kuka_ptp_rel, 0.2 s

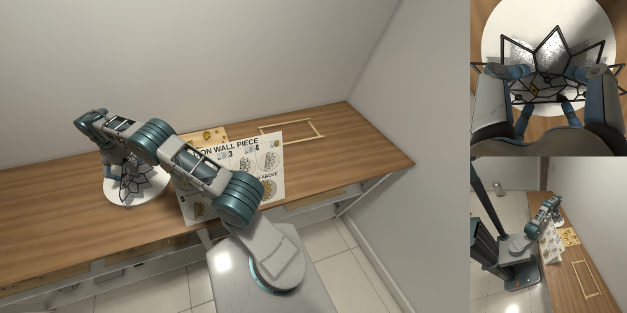R joints -24 -21 60 47 -1 72 -83, 582 447 73, 0 0 -100, -63 77 0, 91, tips 0 -58 157, 53 0 157, 0 52 157, -57 0 157. Torso joints 576. Base. Camera 12 141 741, 59 -19 -79, -30 -95 0

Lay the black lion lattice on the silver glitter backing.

PTP_REL {A1 0.19, A2 -0.25, A3 -0.04, A4 0.50, A5 0.05, A6 -0.47, A7 0.01}
GRIP(75.3)
